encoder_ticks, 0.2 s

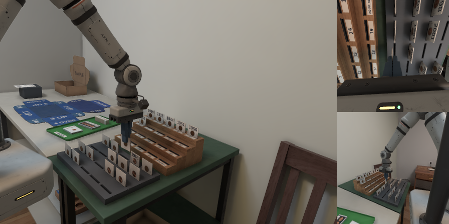R joints -69 24 116 0 40 77, 223 433 910, 0 -1 -100, -13 -99 1, 0. Torso joints 472. Base. Camera 733 -135 1238, -50 82 -28, 84 54 8
1257,2322,3369,2042,2505,2928,0,472,0,0,2048

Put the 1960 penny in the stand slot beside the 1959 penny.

1244,2313,3316,2044,2566,2690,0,472,0,0,2048
